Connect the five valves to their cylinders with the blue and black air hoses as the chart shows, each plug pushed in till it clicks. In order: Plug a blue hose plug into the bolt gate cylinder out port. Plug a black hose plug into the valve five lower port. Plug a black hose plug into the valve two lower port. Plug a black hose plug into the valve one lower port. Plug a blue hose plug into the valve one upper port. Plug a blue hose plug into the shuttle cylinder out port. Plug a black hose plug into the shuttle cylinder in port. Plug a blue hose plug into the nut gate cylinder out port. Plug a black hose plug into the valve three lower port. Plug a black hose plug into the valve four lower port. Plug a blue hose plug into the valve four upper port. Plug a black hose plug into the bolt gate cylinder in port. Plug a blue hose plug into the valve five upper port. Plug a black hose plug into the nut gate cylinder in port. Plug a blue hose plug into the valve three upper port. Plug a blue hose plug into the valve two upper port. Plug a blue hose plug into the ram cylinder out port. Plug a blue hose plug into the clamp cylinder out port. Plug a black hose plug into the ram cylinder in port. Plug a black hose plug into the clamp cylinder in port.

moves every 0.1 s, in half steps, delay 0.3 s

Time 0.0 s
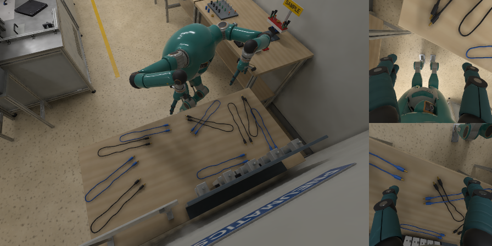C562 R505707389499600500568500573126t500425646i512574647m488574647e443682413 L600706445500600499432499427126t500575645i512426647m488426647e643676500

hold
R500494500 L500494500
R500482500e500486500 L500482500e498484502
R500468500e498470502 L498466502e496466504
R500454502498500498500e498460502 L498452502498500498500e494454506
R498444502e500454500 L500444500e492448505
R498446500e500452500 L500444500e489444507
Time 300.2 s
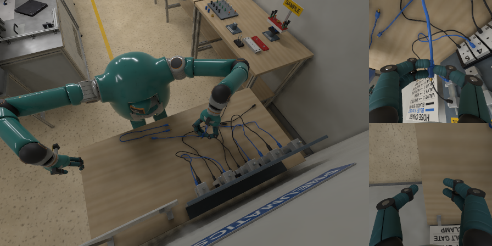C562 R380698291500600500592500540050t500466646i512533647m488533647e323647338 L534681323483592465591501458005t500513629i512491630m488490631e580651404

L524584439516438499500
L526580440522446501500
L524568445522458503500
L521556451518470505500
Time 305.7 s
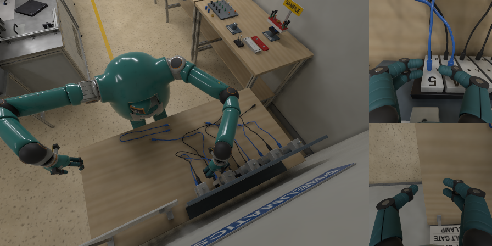C562 R380698291500600500592500540050t500466646i512533647m488533647e323647338 L551708291506599485592500540027t500523630i512479631m488479631e565662371

L527402576502446500500e517448547
L529410584502442500500e516442557
L532426592502440500500e517438573
L535468603502438500500e522456588
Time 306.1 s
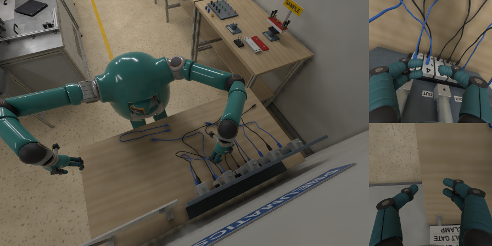C562 R380698291500600500592500540050t500466646i512533647m488533647e323647338 L556687307511599488575500567027t500523630i512479631m488479631e571651382

L539510609502436502500e526482596
L537550607502436502500
L536566601502436500500
L534576598502436500500
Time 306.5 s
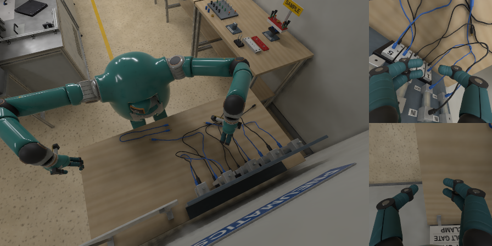C562 R380698291500600500592500540050t500466646i512533647m488533647e323647338 L564677331516599495532499595027t500523630i512479631m488479631e577640403

L532576596500438500500
L532576596500442500500
L534576596502444500500
L534574594502448500500
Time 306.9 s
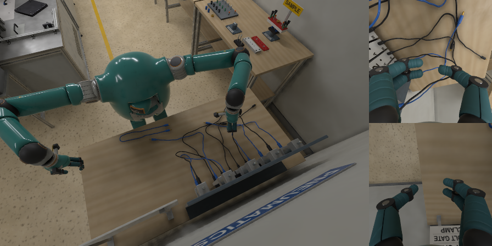C562 R380698291500600500592500540050t500466646i512533647m488533647e323647338 L571692352517599503486500599027t500523630i512479631m488479631e580642423

L530570590500454500500
L527562580500464500500
L524554570500472500500
L520546561502482502500
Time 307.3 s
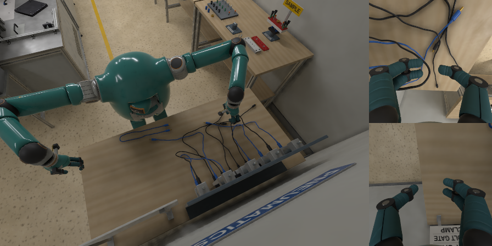C562 R380698291500600500592500540050t500466646i512533647m488533647e323647338 L577706370515599509453499588027t500523630i512479631m488479631e578642437

L517534547
L508520527500498500500
hold
hold
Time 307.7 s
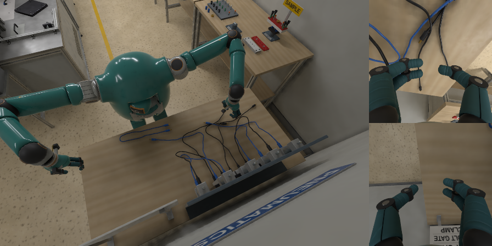C562 R380698291500600500592500540050t500466646i512533647m488533647e323647338 L582717385512599511438499578027t500523630i512479631m488479631e574640449

hold
hold
hold
B500502500
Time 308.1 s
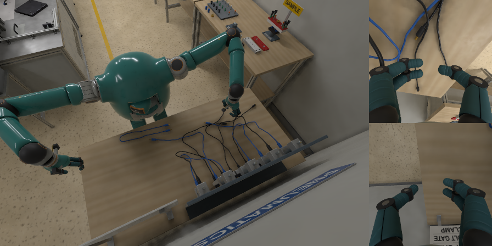C562 R380698291500600500592500540050t500466646i512533647m488533647e323647338 L583719387512599511438499578027t500523630i512479631m488479631e572639452

B500507500
B500512500
B499517500
B499522500
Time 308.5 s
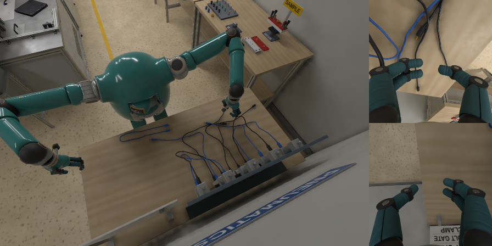C562 R380698291500600500592500540050t500466646i512533647m488533647e324647338 L583719387513599511438499578027t500523630i512479631m488479631e573639452

B499526500
B500529500
B500532500
B499534500
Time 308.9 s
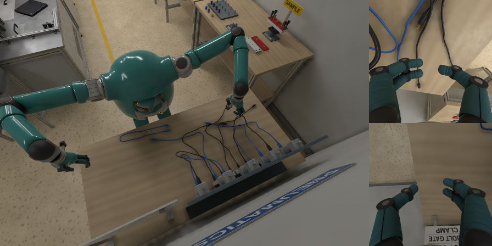C562 R388698294500600500592500540050t500466646i512533647m488533647e330647341 L590719390513599511438499578027t500523630i512479631m488479631e579639455

B499536499
B499537499
B499537500
B499537500
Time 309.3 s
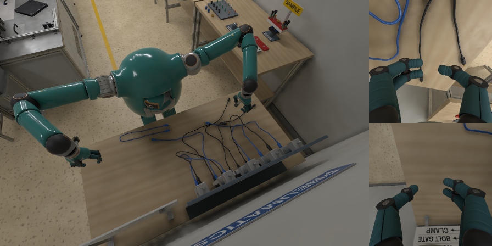C562 R402698301500600500592500540050t500466646i512533647m488533647e345647349 L605719397512599511438499578027t500523630i512479631m488479631e595639462

L500500500 B499536500
B499533500
B499531500
B500527500
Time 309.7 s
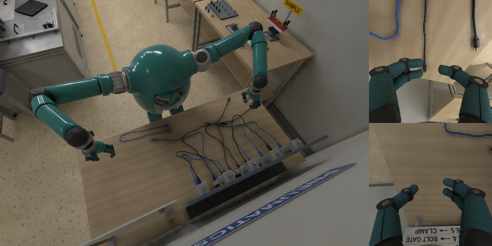C562 R415698307500600500592500540050t500466646i512533647m488533647e356647354 L618719403512599511438499578027t500523630i512479631m488479631e606639467

B500523500
B500519500
B500515499
B500510500
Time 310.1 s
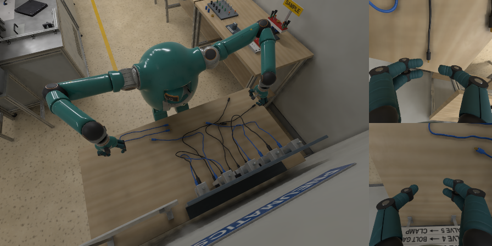C562 R427698313500600500592500540050t500466646i512533647m488533647e369647360 L629719408512599511438499578027t500523630i512479631m488479631e618639473

hold
hold
hold
L496520500
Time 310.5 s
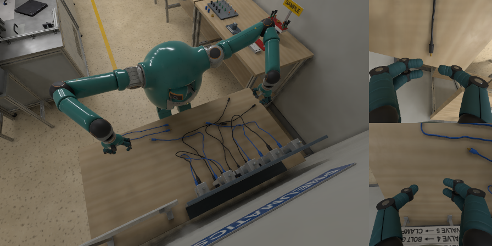C562 R432698315500600500592500540050t500466646i512533647m488533647e375647363 L635719411512599511438499578027t500523630i512479631m488479631e624639475

L496542502498500500500
L498552502
L500552500
L500544500
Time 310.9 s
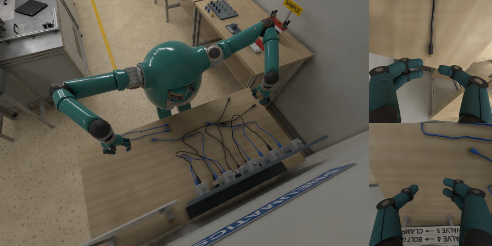C562 R431698315500600500592500540050t500466646i512533647m488533647e375647362 L634722410512599511438499578027t500523630i512479631m488479631e624639475

L500534500
L500518500
hold
hold
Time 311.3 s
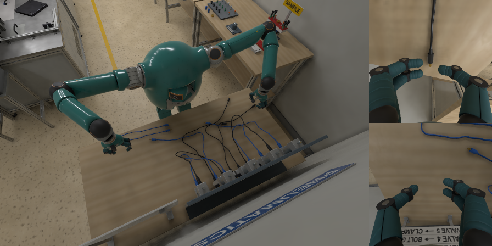C562 R432698315500600500592500540050t500466646i512533647m488533647e375647362 L634732411512599511438499578027t500523630i512479631m488479631e626641472

L500500500
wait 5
L498504498
L494506496
L494508496
L494508494500498498500
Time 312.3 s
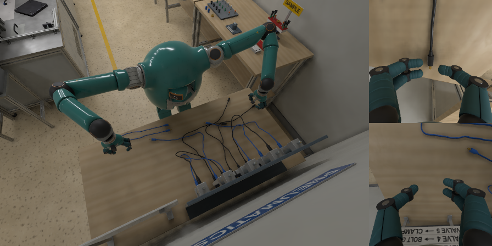C562 R432698315500600500592500540050t500466646i512533647m488533647e375647362 L634734410513599510438500578027t500523630i512479631m488479631e627642471

L494510496
L496510498
L498510500
L500510500
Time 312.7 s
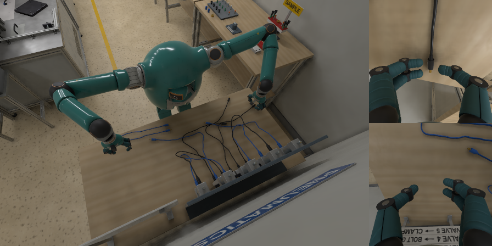C562 R432698315500600500592500540050t500466646i512533647m488533647e375647362 L632736409513599511437500578027t500523630i512479631m488479631e628643469

L500512500
L500512500
L500510500
L500510500
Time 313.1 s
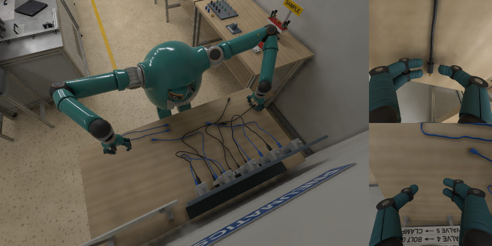C562 R432698315500600500592500540050t500466646i512533647m488533647e375647362 L632738409513599511437500578027t500523630i512479631m488479631e628644469

L500510500
L500510500
L500512500
L500500500
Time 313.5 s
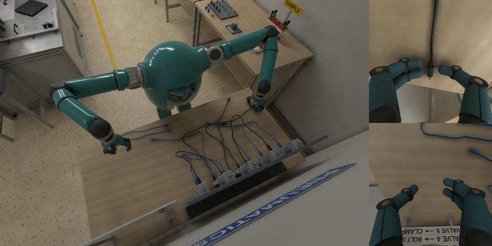C562 R432698315500600500592500540050t500466646i512533647m488533647e375647362 L632740409513599511437500578027t500523630i512479631m488479631e629645468

L500496502
hold
L500500500
hold
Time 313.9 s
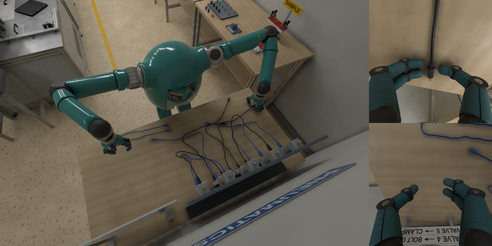C562 R432698315500600500592500540050t500466646i512533647m488533647e375647362 L632740409513599511437500578026t500523630i512479630m488479631e629645468

hold
Lt500494500i500505500m500505500
hold
Li500505500m500505500
Lt500497500i500505500m500505500
Lt500498500i500505500m500505500
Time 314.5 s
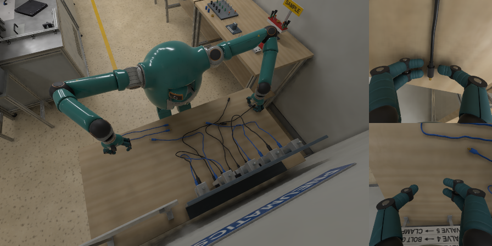C562 R432698315500600500592500540050t500466646i512533647m488533647e375647362 L632740409513599511437500578019t500518630i512482631m488482631e629645468

Lt500497500i500505500m500505500
Lt500496500i500505500m500505500
Lt500499500i500505500m500502500
Li500501500
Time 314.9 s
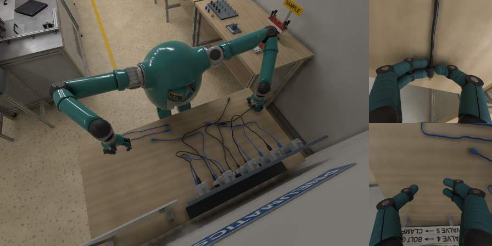C562 R432698315500600500592500540050t500466646i512533647m488533647e375647362 L632740409513599511437500578010t500515630i512488631m488487631e629645468

Lt500494496i500505497m500506497
Lt500488492i500509494m500510494
Lt500485490i500512493m500513493
hold
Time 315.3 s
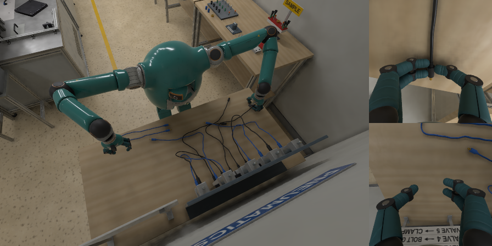C562 R432698315500600500592500540050t500466646i512533647m488533647e375647362 L632740409513599511437500578008t500515630i512490631m488489631e629645468

L500496500
L500482500t500485491
L500464500m500513493
L496442498500506500500
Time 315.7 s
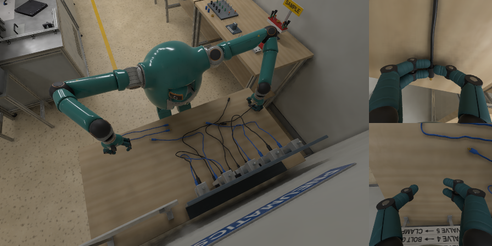C562 R432698315500600500592500540050t500466646i512533647m488533647e375647362 L632740409513599511437500578006t500514629i512492630m488490631e629645468

L490420493500516500500
L485402491500528500500
L481390487500538500500
L475384480502546500500
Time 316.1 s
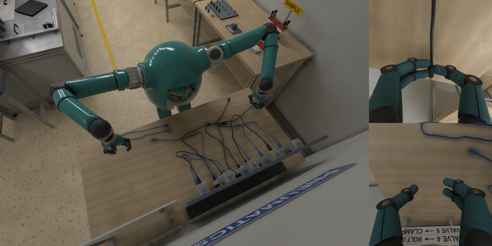C562 R432698315500600500592500540050t500466646i512533647m488533647e375647362 L632731409514599510440500580005t500513630i512491630m488489631e627642470

L472384474502552502500
L468388464502556502500
L465390456500558500500
L461396445500560500500
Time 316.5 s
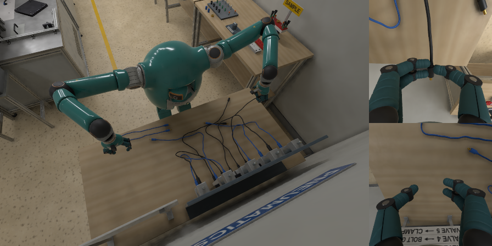C562 R432698315500600500592500540050t500466646i512533647m488533647e375647362 L627707405516599506466500594005t500513630i512491630m488489631e623638476

L462402437500564500500
L467410424502564500500
L474420412502564500500e519498395
L480432401500562502500
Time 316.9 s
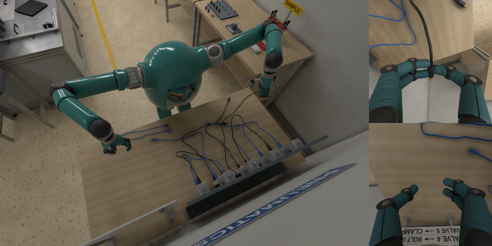C562 R432698315500600500592500540050t500466646i512533647m488533647e375647362 L619683395517599498510500600005t500513630i512491630m488489631e626638470

L487442391500562500500
L495458385500560500500e493496387
L506474382498556500500e484490401
L522494383498552500500e482496413
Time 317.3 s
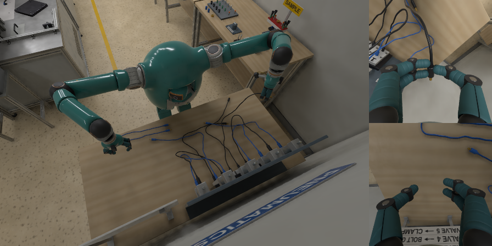C562 R432698315500600500592500540050t500466646i512533647m488533647e375647362 L614667376514599491554500584005t500513630i512492630m488489631e630638449

L535514388498548498500e481506421
L541530398498540498500
L540530410498530498500
L535530426498518498500
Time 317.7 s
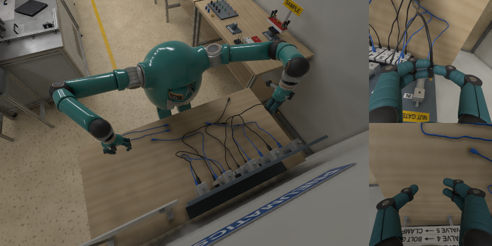C562 R432698315500600500592500540050t500466646i512533647m488533647e375646363 L616662351508599487583500555005t500513630i512492630m488489631e627637426

L528528440
L523522455
L516516467
L509508483
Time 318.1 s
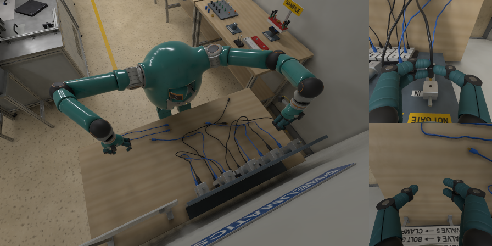C562 R432698315500600500592500540050t500466646i512533647m488533647e375647362 L624668333506599485592500538005t500513630i512492630m488489631e623640411

hold
hold
hold
hold
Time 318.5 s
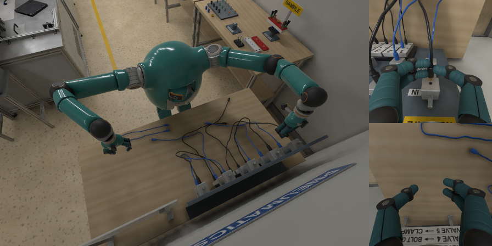C562 R432698315500600500592500540050t500466646i512533647m488533647e375647362 L626671327506599485592500538005t500513630i512492630m488489631e620642405

hold
L500500500500502500500
hold
hold
hold
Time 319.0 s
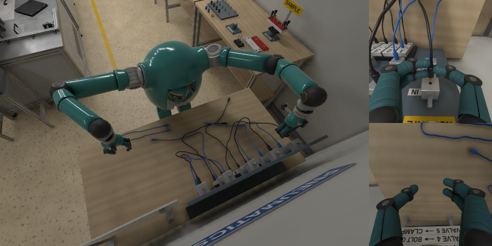C562 R432698315500600500592500540050t500466646i512533647m488533647e375647362 L627671327506599485592500538005t500513630i512492630m488489631e620642405

L502496496502500500500
L503492492506498502500
L503492492506498502500
L503498492
L505504492
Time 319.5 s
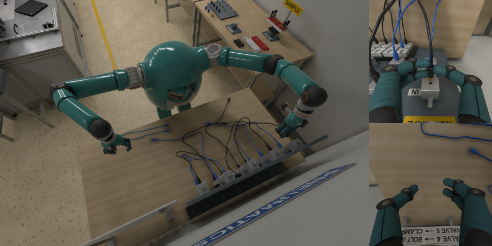C562 R432698315500600500592500540050t500466646i512533647m488533647e375647362 L627671326506599485593500538005t500513630i512492630m488489631e620641405

L503506492
L503506492
L505502492
L505500490
